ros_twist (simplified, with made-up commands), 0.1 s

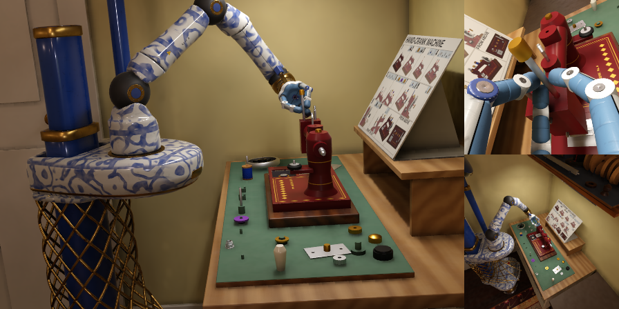R 498 195 239, 55 -80 -24, -53 -12 -84, 8, tips 0 -10 145, 14 9 148, -9 4 146. Base. Camera 952 -1275 482, -41 88 -23, 91 41 -7

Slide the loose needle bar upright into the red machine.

twist: {linear: {x: 0.003, y: 0.002, z: -0.006}, angular: {x: 0.58, y: 0.43, z: -0.11}}
gripper: {position: 0.013}
thumb: {thumb_x: 0.000, thumb_y: 0.000, thumb_z: 0.000}
index: {index_x: 0.000, index_y: 0.000, index_z: 0.000}
middle: {middle_x: 0.000, middle_y: 0.000, middle_z: 0.000}
cmd_vel: {linear: {x: 0.000, y: 0.000}, angular: {z: 0.00}}
